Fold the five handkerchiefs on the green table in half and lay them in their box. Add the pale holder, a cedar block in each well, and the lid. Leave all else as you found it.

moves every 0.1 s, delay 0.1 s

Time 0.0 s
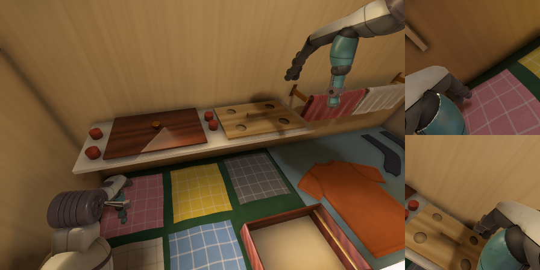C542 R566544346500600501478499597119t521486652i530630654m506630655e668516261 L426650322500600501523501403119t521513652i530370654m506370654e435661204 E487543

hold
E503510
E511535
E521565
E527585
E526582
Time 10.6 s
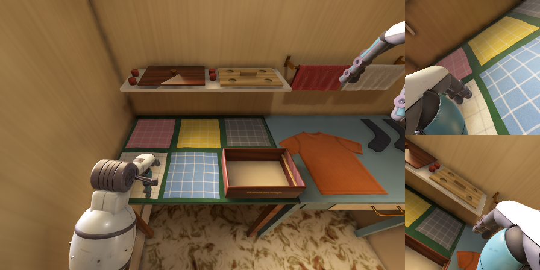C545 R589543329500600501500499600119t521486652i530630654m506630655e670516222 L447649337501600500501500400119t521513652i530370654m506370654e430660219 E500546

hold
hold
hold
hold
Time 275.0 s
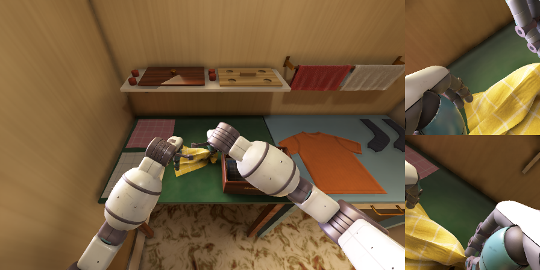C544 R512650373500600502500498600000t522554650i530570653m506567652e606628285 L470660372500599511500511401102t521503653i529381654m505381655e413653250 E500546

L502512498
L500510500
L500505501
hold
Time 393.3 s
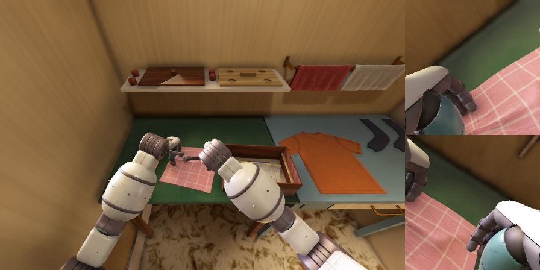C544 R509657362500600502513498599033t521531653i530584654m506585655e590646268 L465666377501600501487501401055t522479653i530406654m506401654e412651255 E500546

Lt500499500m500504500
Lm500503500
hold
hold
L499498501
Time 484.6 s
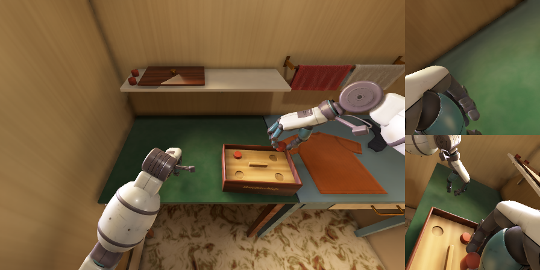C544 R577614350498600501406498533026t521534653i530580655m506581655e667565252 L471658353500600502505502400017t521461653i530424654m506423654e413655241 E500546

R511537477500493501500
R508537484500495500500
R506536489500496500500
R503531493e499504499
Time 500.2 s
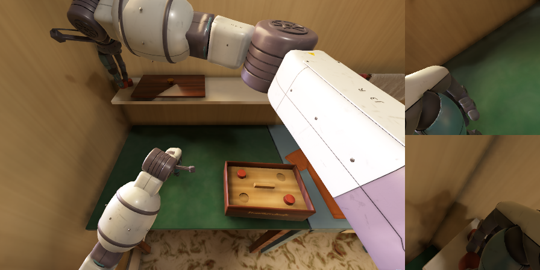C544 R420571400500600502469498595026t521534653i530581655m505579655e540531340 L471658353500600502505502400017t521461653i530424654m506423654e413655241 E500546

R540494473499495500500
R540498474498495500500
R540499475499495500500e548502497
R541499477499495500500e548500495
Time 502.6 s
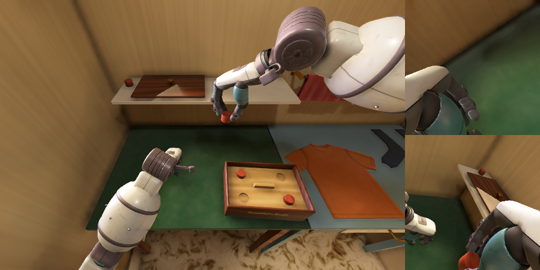C544 R521578353498600502425497566026t521534653i530581655m505579655e648546295 L471659353500600502505502400017t521461653i530424654m506423654e413655241 E500546

R532530472499489500500
R529533472500489500500e524506457
R525534472500489500500e520504460
R519535472499490500500e515505466
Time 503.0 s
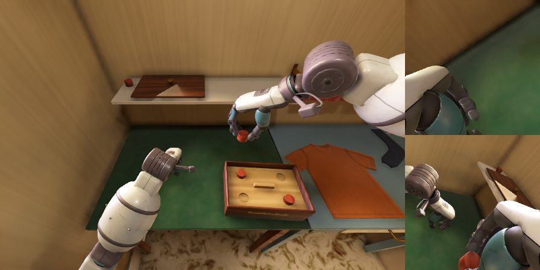C544 R534589341498600502416497554026t521534653i530581655m505579655e659549277 L471658353500600502505502400017t521461653i530424654m506423654e413655241 E500546

R513535473499490500500e512505472
R507537474499489500500
R503537474499489500500
R500537473500489500500
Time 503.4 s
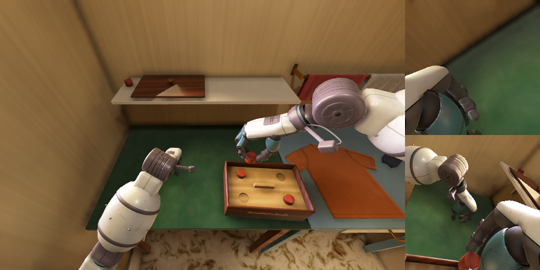C544 R540604330498600501409498541026t521534653i530581655m505579655e664552265 L471659353500600502505502400017t521461653i530424654m506423654e413655241 E500546

R500540473500489500500
R500542476500490500500
R500543482499492500500m501495498
R500542490499495500500
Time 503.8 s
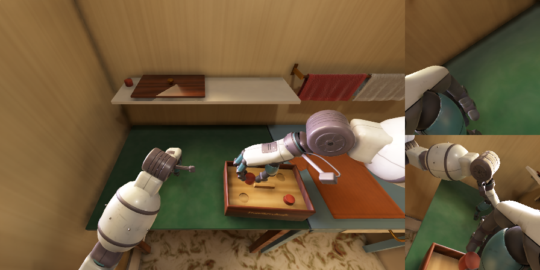C544 R540620320498600501404498527026t521534653i530581655m505579655e666556260 L471658353500600502505502400017t521461653i530424654m506423654e413655241 E500546

R500539496
R500531499e497508503
R500524499
R500513500501500500500
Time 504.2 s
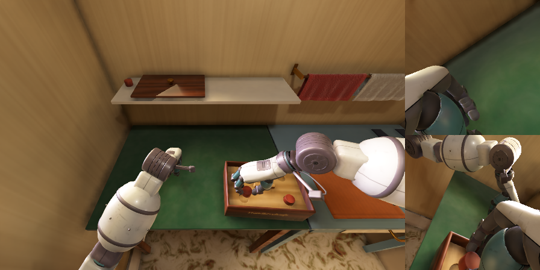C544 R540635317498600500403498522026t521534653i530581655m506579655e665561260 L471658353500600502505502400017t521461653i530424654m506423654e413655241 E500546

hold
hold
hold
hold
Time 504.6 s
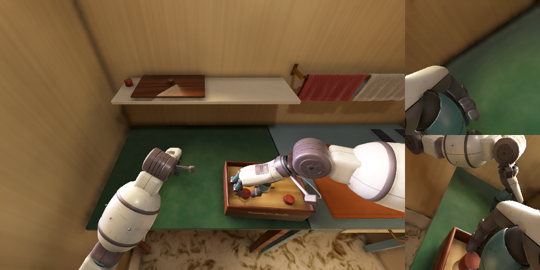C544 R540639317498600501403498522026t521534653i530581655m506579654e664562261 L471659353500600502505502400017t521461653i530424654m506423654e413655241 E500546

R500501501
R501503501
R501505501
R501506501
R500507500
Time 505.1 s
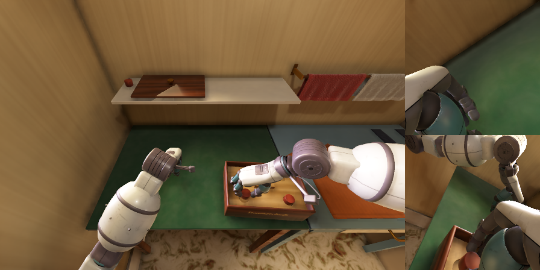C544 R540640317498600501403498522026t521534653i530581655m506579654e664562261 L471659353500600502505502400017t521461653i530424654m506423654e413655241 E500546

R500508500
R500508500
R500508500
R500508500
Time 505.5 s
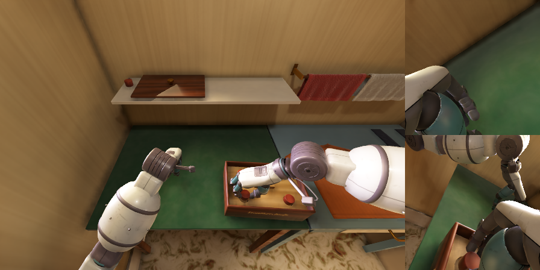C544 R541643318498600501403498522026t521534653i530581655m506579654e664563261 L471658353500600502505502400017t521461653i530424654m506423654e413655241 E500546

R500507500
R500506500
R500504500
hold
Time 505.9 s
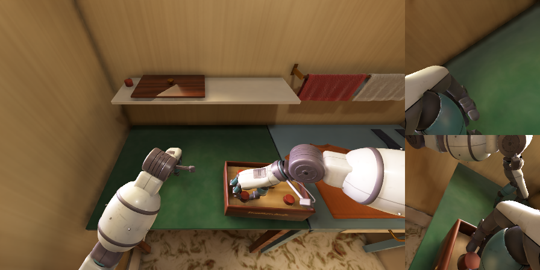C544 R541646318498600501403498522026t521534653i530581655m506579654e664565261 L471658353500600502505502400017t521461653i530424654m506423654e413655241 E500546

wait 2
Rt501506499i500496499m500498499
Rt499500500i500499500m500499500
Rt500499500i500501500m500501500
hold
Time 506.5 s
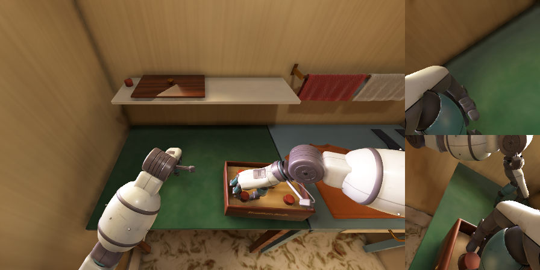C544 R541646318498600501403498522027t521533653i530581655m506580655e664565261 L471658353500600502505502400017t521461653i530424654m506423654e413655241 E500546

Rt500500499i500501500m500502500
Rt500499500i500502500
Rt500496500i500505500m500505500
Rt500496500m500504500
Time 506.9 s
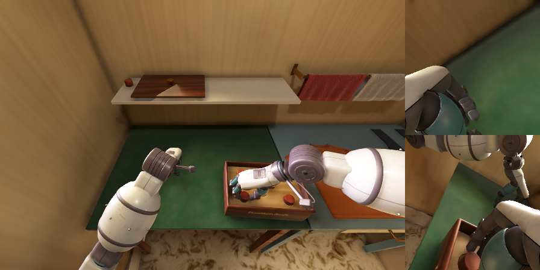C544 R541646318498600501403498522030t521531653i530583655m506582655e664565261 L471659353500600502505502400017t521461653i530424654m506423654e413655241 E500546

Rt500498500i500502500m500505500
Rm500502500
hold
hold
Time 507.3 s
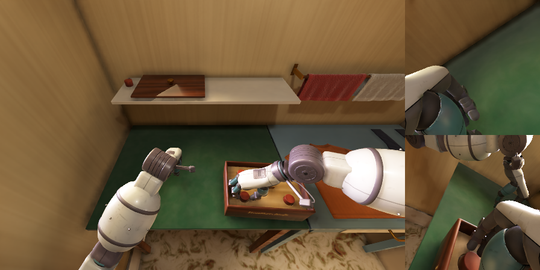C544 R541646318498600501403498522038t521528653i530587655m506587655e664565261 L471659353500600502505502400017t521461653i530424654m506423654e413655241 E500546

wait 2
R500492500
R500482500
R499469500
R499462500
R500456503500501500500e503483499
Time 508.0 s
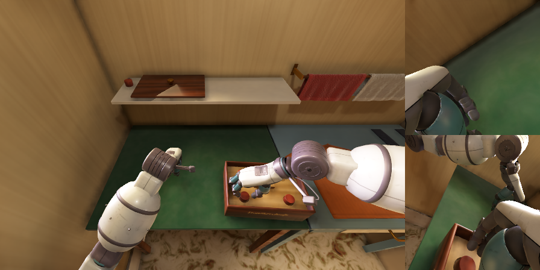C544 R540640318498600501403498522038t521528653i530587655m506587655e664563261 L471658353500600502505502400017t521461653i530424654m506423654e413655241 E500546

R499453508500503500500t501499500i500502500m500502500e502483502
R498452514499506500500t501496500i500505500m500505500e500485506
R496453518499508500500t500494500i500507500m500507500
R496454522500510500500t500495500
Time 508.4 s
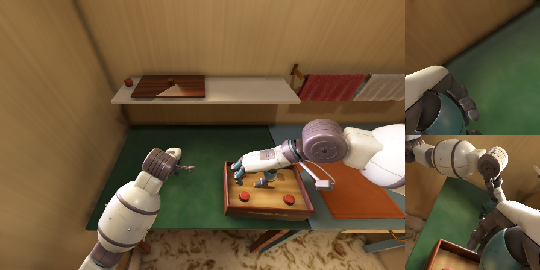C544 R540621320498600501404498526041t521527653i530589655m506589655e665556261 L471658353500600502505502400017t521461653i530424654m506423654e413655241 E500546

R495456524500510500500
R494459524500510500500
R492462524500510500500
R487463525500510500500e489490527
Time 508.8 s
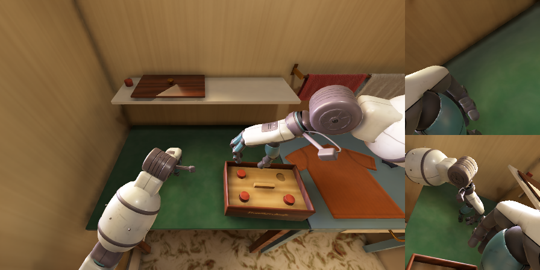C544 R538603329498600501408498539050t521523653i530594655m506594655e664553267 L471658353500600502505502400017t521461653i530424654m506423654e413655241 E500546

R483464527500510499500
R476464529500511499500
R472466530501511500500
R469468530501511500500
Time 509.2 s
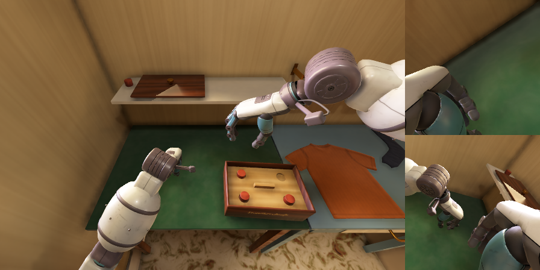C544 R532588340498600500415498552051t521523653i530594655m506594655e658549280 L471658353500600502505502400017t521461653i530424654m506423654e413655241 E500546

R467471530501511500500
R465474530501510500500e467487544
R464479529501510500500e466487541
R464485527501509500500e465489538
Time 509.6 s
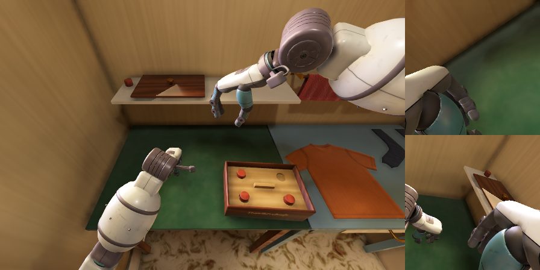C544 R518576352498600501424498565051t521523653i530594655m506594655e646545297 L471658353500600502505502400017t521461653i530424654m506423654e413655241 E500546

R464490524501508500500e464491535
R462493523500508500500
R460492522501508500500
R457494521501508500500
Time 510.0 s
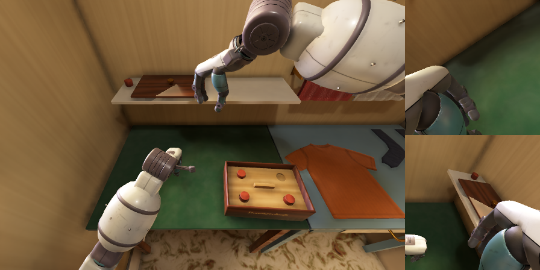C544 R504571362498600501432498573051t521523653i530594655m506594655e631541313 L471658353500600502505502400017t521461653i530424654m506423654e413655241 E500546

R455494521501507500500
R454494520501507500500e454490529
R453495520501507500500e452490527
R453496520501507500500e452490524
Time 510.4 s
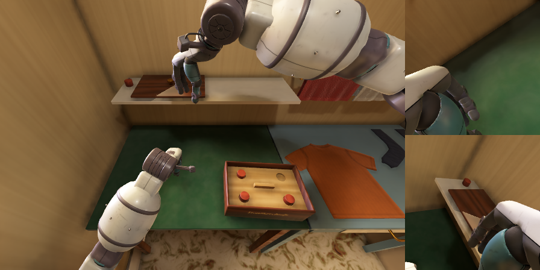C544 R486568371499600501440499580051t521523653i530594655m506594655e613538325 L471658353500600502505502400017t521461653i530424654m506423654e413655241 E500546

R453497521501506500500
R454498522501505500500
R455499523501504500500
R457499524501504500500e453495514
